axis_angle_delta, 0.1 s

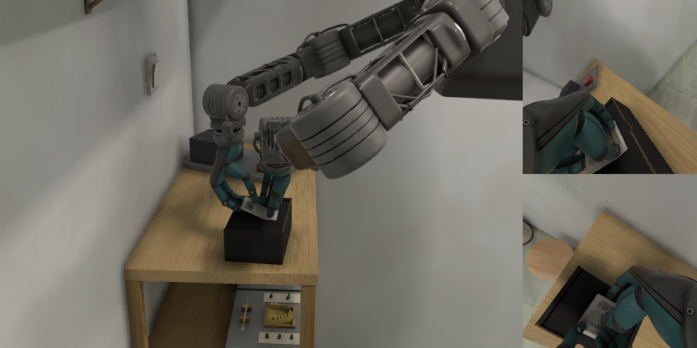R 436 118 959, -64 -8 -76, 76 4 -65, 16, tips 15 32 124, 21 66 124, 4 61 125, -12 60 122. L 384 112 949, 23 3 -97, -9 100 1, 26, tips 15 -26 124, 21 -66 125, 4 -67 125, -12 -68 122. Base. Camera 86 1262 1473, 25 -90 -35, -96 -27 -1

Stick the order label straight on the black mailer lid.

right position: 0.1 0.0 0.0; gripper: 1.6; thumb: 0.0 0.1 0.0; index: 0.0 -0.4 0.1; middle: 0.1 0.3 0.0; ring: 0.0 0.2 0.0
left position: 0.0 0.1 -0.3; rotation: 0.97 0.25 0.01 2.1; gripper: 2.7; thumb: 0.1 0.0 0.1; index: 0.0 -0.1 0.0; middle: 0.0 0.0 0.0
base: 0.0 0.0 0.0
